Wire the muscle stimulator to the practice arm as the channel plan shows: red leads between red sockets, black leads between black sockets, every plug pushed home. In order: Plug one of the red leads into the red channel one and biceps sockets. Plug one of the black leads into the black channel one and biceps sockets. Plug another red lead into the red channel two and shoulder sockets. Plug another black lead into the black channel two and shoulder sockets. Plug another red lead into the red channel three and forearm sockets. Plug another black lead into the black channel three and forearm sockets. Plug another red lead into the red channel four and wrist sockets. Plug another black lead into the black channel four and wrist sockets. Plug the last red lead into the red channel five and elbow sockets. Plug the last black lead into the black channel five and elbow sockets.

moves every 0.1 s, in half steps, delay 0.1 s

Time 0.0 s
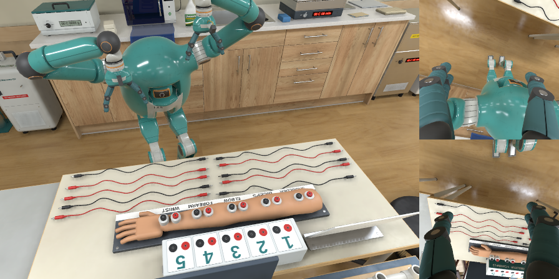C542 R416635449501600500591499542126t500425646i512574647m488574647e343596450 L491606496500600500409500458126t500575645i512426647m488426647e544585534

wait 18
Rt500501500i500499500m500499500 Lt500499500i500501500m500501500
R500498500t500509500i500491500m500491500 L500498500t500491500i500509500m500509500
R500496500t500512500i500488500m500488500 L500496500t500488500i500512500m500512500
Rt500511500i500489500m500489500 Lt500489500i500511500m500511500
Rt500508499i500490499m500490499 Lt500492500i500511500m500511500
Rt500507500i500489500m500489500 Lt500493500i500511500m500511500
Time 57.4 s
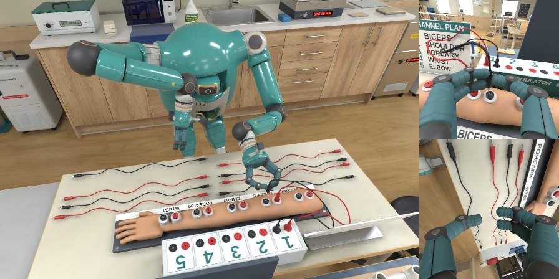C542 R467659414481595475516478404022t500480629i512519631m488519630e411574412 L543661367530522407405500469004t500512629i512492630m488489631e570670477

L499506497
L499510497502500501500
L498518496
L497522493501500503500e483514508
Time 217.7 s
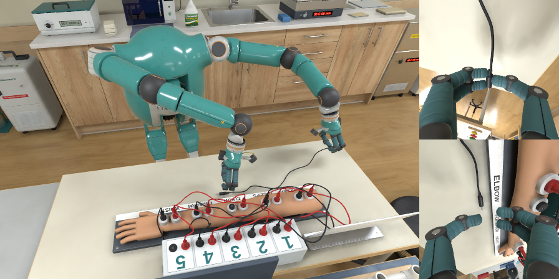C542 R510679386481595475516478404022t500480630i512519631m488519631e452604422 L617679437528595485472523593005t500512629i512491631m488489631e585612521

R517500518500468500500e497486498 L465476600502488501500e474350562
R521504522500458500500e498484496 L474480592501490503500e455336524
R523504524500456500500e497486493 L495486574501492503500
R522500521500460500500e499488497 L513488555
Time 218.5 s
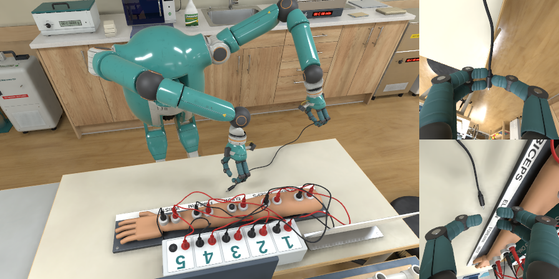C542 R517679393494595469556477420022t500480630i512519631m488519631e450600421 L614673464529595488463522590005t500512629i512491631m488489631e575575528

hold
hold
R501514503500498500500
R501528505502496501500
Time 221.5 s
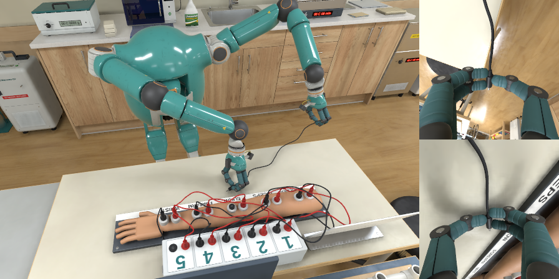C542 R519695395497595469562478425004t500488629i512507630m488511631e452611423 L615673465529595488463522590005t500513629i512491630m488490631e575575528

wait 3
R498508499
hold
hold
R498500499 L492492490497498501500
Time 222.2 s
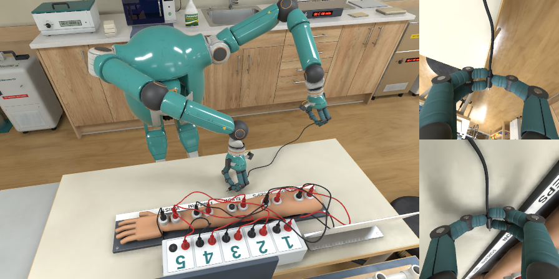C542 R519695395496595469562478425004t500488629i512507630m488511631e452611423 L615673465529595489463522590005t500513629i512491630m488490631e575575528

R498490499 L480484479
R498466496499500497500 L465470462495496504500
R495440492502502492500i500489494m500486492 L450460448492494505500
R489418487504504486500t500512493i500492496m500488494 L437452438490494505500
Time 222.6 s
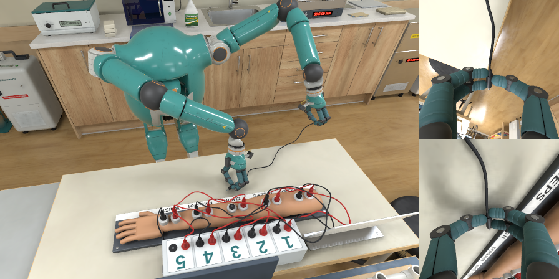C542 R518692395497595469562478425004t500487630i512507630m488510631e451609421 L610670460528595487461524589005t500513629i512491630m488490631e575574528

R482408480507508481500e442426457 L433448433490494505500
R480408476509508477500i500491495e434430458 L438450436491494506500e518536497
R480414476510508476500t500513492m500487493e431442463 L446458443491494506500e534580502
R480416476510510476500 L448462447491494506500e547636496
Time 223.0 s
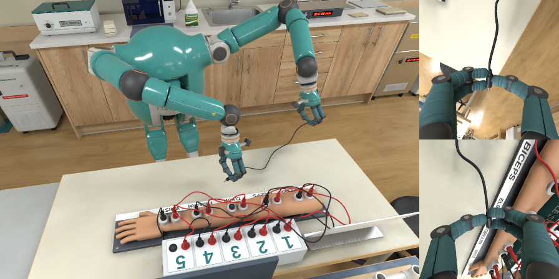C542 R515673391508596473555473421003t500487630i512507631m488510632e439594413 L597659447525595481456528585005t500513629i512491630m488490631e577578528

R480408471509512473500 L445454441490494505500e541648467
R476406467511512471500 L438452436490492505500
R468410460511512467500 L431452432489492507500
R461424453513512463500 L430454431486490508500
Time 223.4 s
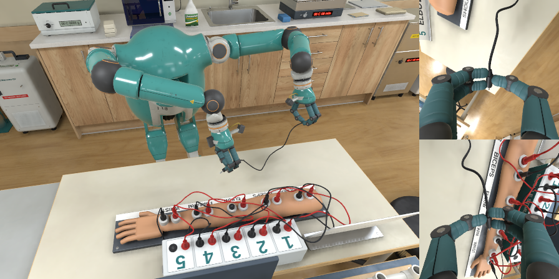C542 R512654385526594479543469415003t500487630i512506631m488510632e423584406 L585649434521595475451532581005t500513629i512491630m488490631e585604522

R452450440515514460500 L431464432481486512500
R445476429515518456500 L435478434473482517500
R440494421515518453500t500514490i500490493e386542480 L438492436466478521500
R440502419516518451500e393556486 L439498439462474524500
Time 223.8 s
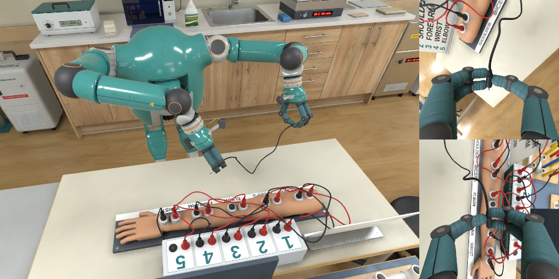C542 R502641372550585484523469408003t500487630i512506631m488510632e400586399 L570642419517592464440538570005t500513629i512491630m488490631e585613507

R438504418519518450500e404568493 L439502442459472524500
R438506418519518450500 L439502442459474524500
R439504416516518451500t500515490i500489493m500486492 L438502441462474524500
R440510419516518451500m500485491 L438504441462474524500
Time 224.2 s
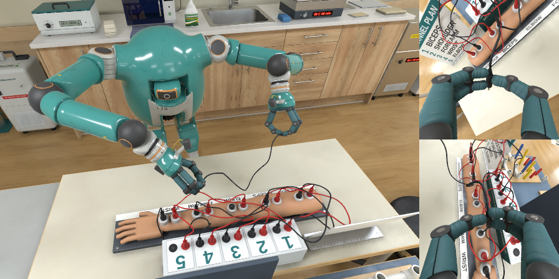C542 R490641354576564485500477403003t500487630i512506631m488510632e379599398 L557641406511580441422543545005t500513629i512491630m488490631e583623501

R443518421515518453500t500516489i500488493 L439504439459472524500
R445532424513516456500t500517488i500488492m500484490 L439504439459472524500
R451550430510514464500 L436504440459474524500
R458564439509512470500 L436504440460474523500
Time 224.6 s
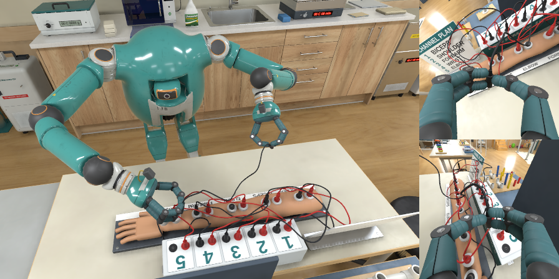C542 R478644337591537480482491402003t500487630i512506631m488510632e370621400 L544641392512563423408537516005t500513629i512491630m488490631e577637492

R469564458506508478500 L439510439462472524500
R481554474504506486500 L440518437463474522500
R492532486 L437534438465476519500e417576459
R499518495 L437548438469478516500e412572467
